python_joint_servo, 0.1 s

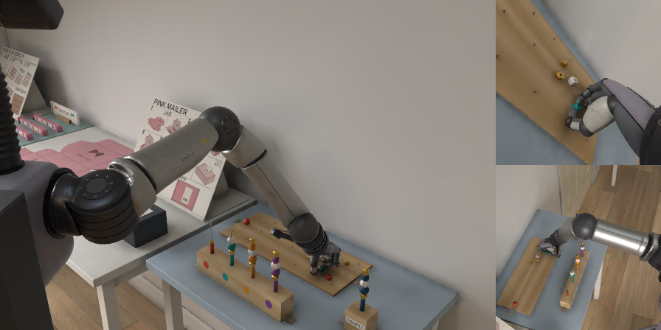R joints 110 27 -37 88 -51 28 63, 427 -525 -1, 0 0 -100, 80 -60 0, 5, tips 15 25 91, 15 48 92, 5 36 62, -8 34 55. Torso joints 786. Base. Camera -625 -527 764, 90 16 -41, 17 -99 -1
arm.servo_j([1.912, 0.477, -0.644, 1.528, -0.888, 0.488, 1.107])
arm.gripper.move(0.005)
arm.move_thumb(0.015, 0.025, 0.091)
arm.move_index(0.015, 0.048, 0.092)
arm.move_middle(0.005, 0.036, 0.062)
arm.move_ring(-0.008, 0.034, 0.055)
torso.move(0.786)
base.move(0.000, 0.000, 0.000)

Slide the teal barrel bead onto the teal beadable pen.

arm.servo_j([1.931, 0.473, -0.652, 1.542, -0.897, 0.486, 1.110])
arm.gripper.move(0.002)
arm.move_thumb(0.015, 0.028, 0.090)
arm.move_index(0.015, 0.047, 0.091)
arm.move_middle(0.005, 0.036, 0.060)
arm.move_ring(-0.008, 0.034, 0.053)
